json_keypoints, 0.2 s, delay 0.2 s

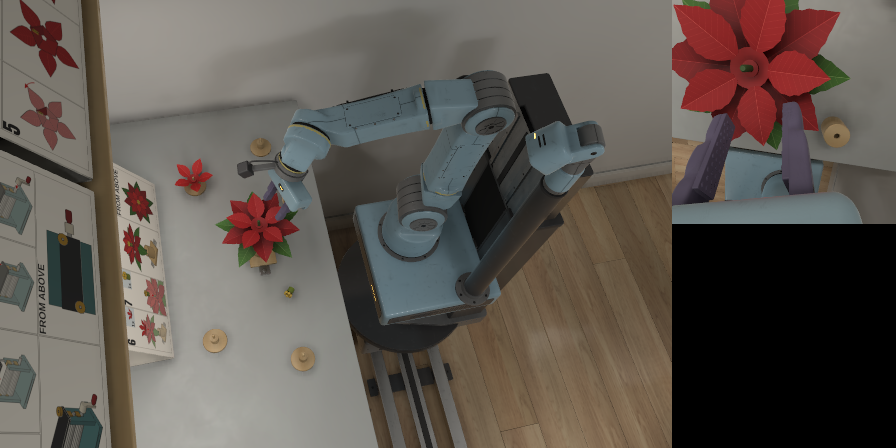R 429 13 175, 43 13 -89, 30 -95 0, 41. Camera 517 626 1337, -16 -41 -90, -97 22 8
{"arm": {"points": [377.1, -3.4, 282.2, 419.5, 41.7, 175.0, 437.9, -16.2, 175.1]}}

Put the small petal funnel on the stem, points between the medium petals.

{"arm": {"points": [414.2, -62.7, 275.9, 476.2, -31.6, 174.9, 482.1, -81.0, 175.5]}}
